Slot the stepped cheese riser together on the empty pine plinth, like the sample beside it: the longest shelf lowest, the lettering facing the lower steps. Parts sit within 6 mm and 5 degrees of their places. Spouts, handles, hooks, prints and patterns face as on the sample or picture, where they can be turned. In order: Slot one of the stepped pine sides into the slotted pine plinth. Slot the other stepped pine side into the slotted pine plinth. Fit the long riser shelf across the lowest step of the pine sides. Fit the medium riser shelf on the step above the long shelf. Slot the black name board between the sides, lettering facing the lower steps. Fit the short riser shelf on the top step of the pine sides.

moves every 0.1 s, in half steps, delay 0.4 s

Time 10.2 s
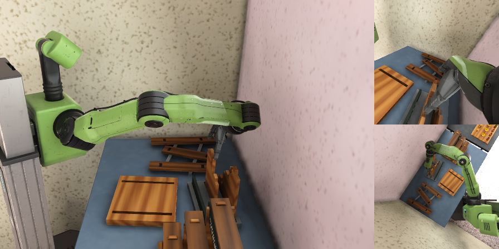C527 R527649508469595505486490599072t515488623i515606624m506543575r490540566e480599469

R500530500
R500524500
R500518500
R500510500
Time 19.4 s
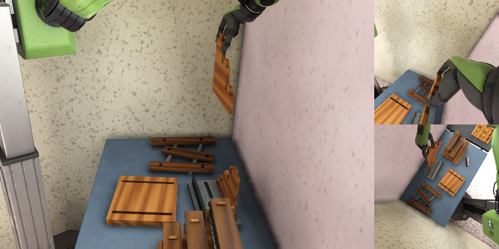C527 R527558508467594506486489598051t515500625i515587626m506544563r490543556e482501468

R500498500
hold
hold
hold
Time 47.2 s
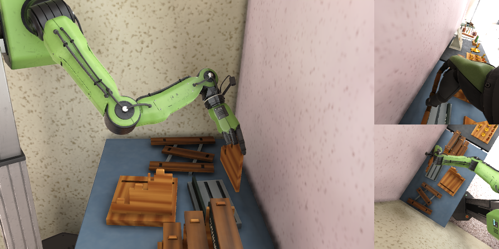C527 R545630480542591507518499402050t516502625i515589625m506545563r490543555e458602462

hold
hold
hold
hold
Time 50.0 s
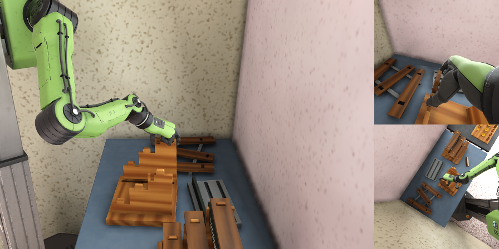C527 R485651517505591540600495497050t514502625i515589625m506545563r490543555e427593432

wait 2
R498506499502502501500
R498512499
R498514499500502503500
R498512499
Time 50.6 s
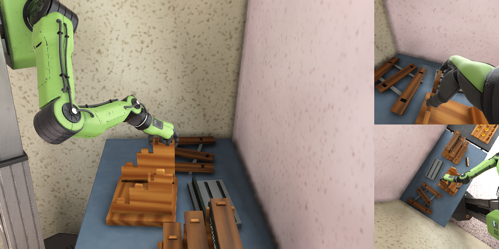C527 R484652517504591541600495500050t514502625i515589625m506545563r490543555e426593431

R498508499
R500504500500500500500
R500502500
R499502502
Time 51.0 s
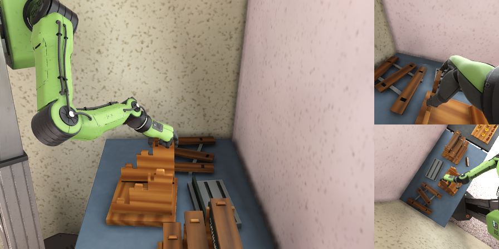C527 R484655517504591541600496498050t514502625i515589625m506545563r490543555e424595432

R498502499
R498502496
R497504498499500502500
hold
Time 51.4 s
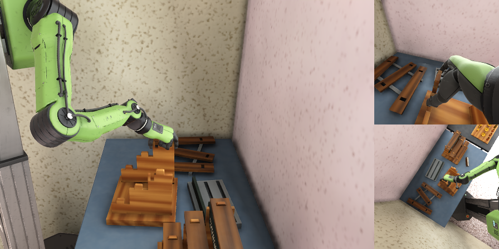C527 R484656517504591542600496498050t514502625i515589625m506545563r490543555e423596433

R497502500
R497502500
hold
hold
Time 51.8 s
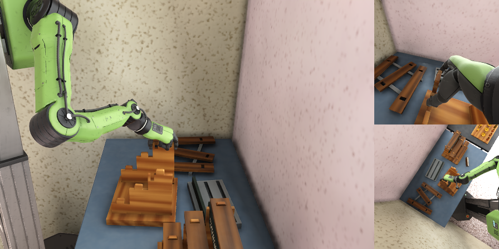C527 R484656517504591541600497498050t514502625i515589625m506545563r490543555e423596433

Rt502524499
hold
R498502499
R498504499
R497506500e500506500
R497508500e500508500
R498508499e500508500
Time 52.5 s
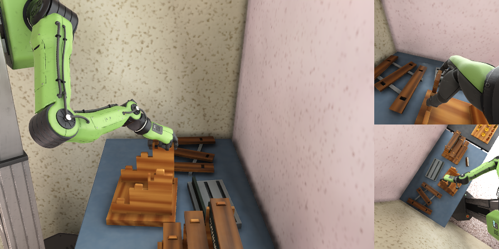C527 R484656517504591541600497498050t514502625i515589625m506545563r490543555e422597433

R498510499e497508500
R498512499e497512500
R497512500e497512500
R497512500e497514500
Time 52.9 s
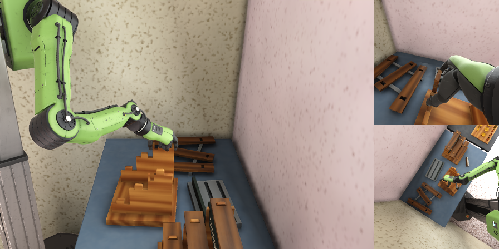C527 R484657517504591541600496498050t515502625i515589625m506545563r490543555e422598433

R498514499e496514502
R498514499e496514502
R498514499e496514502
R497514500e496514502
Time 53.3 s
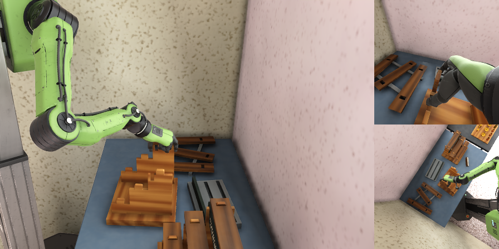C527 R484659517504591541600496498050t515503625i515589625m506545563r490543555e422599433

R496514499e493516502
R496514499t500520500e492514504
R496514499e492514504
R496512499
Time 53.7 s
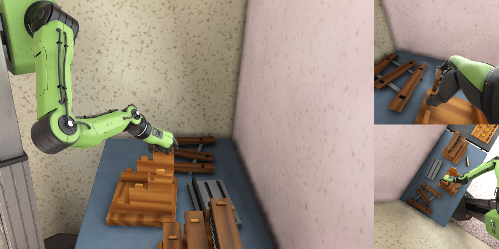C527 R484661517504591542600496498049t515504625i515590625m506545563r490543555e423601433

R496510499
R496510499
hold
hold
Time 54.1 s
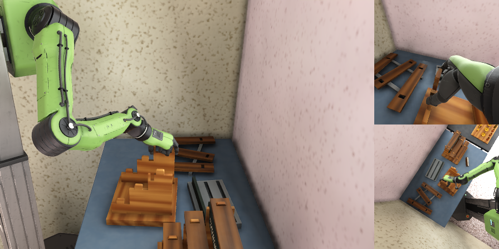C527 R484662517504591542600496498049t516504625i515591625m506545563r490543555e423603433

R497504498
R498502496502500501500t499515500i501478500
Rt499505500i500493500
Rt500499500i500501500
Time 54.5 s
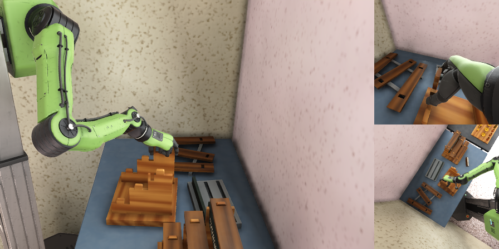C527 R484663517504591542600497498049t516504625i515591625m506545563r490543555e423603433

Rt500498500i500502500
Rt500497500i500502500
Rt500496500i500503500
Rt500488499i501508500m500499505r500498504
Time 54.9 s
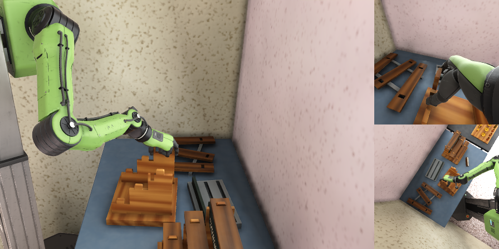C527 R484663516503590542600497498050t516504625i515592625m506545563r490543555e424602432

Rt499488498i500510499m500498507r500497506
Ri500510497m500498507r500498508
Ri500506497m500500506
Ri500501500m500501504r500500504
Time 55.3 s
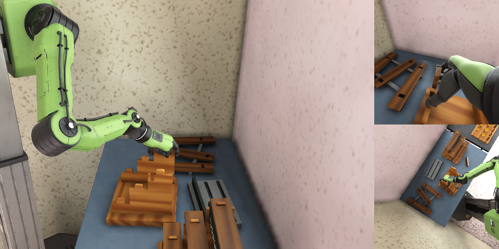C527 R484663516503591542600497498055t516500625i515596625m506545563r490543555e423602432

Rt500499500i500499500m500501503
hold
hold
hold
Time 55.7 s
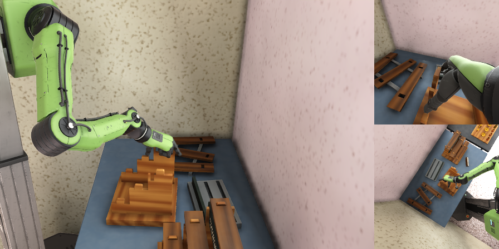C527 R484663516503591542600497498071t515489623i515607623m506542571r490540564e423602432

hold
hold
hold
hold
hold
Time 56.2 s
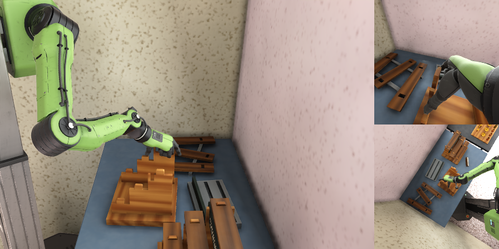C527 R484663516503591542600497498072t515488623i515606623m506543574r490540566e423602432

hold
R500498500
R500488500
R500476500500502500500
R501460498499502502500
R499448494496502502500
R494454478488506503500
R488470456478512506500e583404489
R482486440472514504500
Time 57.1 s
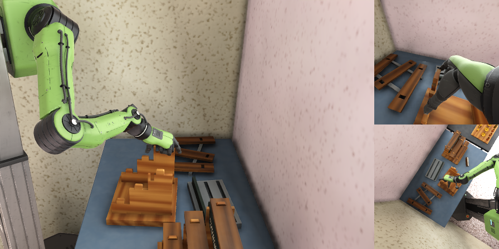C527 R484660516504591542600497497072t515488623i515606623m506543574r490540566e426600431

R481498431468516504500
R480502426467518501500
R480502426467518501500
R481502434473514500500
